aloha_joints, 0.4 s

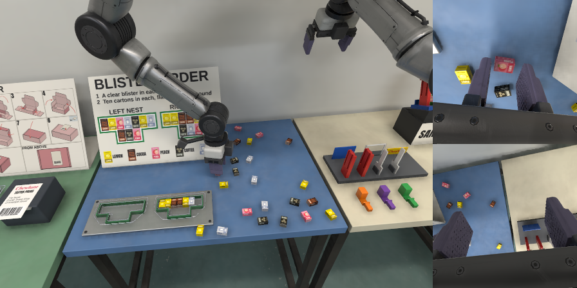R joints -24 3 -23 138 -15 -94 17, 269 -135 324, 37 0 -93, 0 -100 0, 94. L joints 25 36 -116 93 10 -51 -1, 107 204 33, 0 0 -100, 96 -28 0, 35. Torso joints 671. Base. Camera -456 207 576, 78 0 -63, -6 -100 -6
[0.434, 0.630, -2.032, 1.623, 0.179, -0.891, -0.020, 0.37, -0.418, 0.047, -0.404, 2.411, -0.258, -1.641, 0.301, 1.00, 0.671, 0.000, 0.000, 0.000]

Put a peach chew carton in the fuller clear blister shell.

[0.414, 0.609, -2.023, 1.565, 0.176, -0.858, -0.012, 0.37, -0.418, 0.047, -0.405, 2.412, -0.258, -1.641, 0.301, 1.00, 0.671, 0.000, 0.000, 0.000]
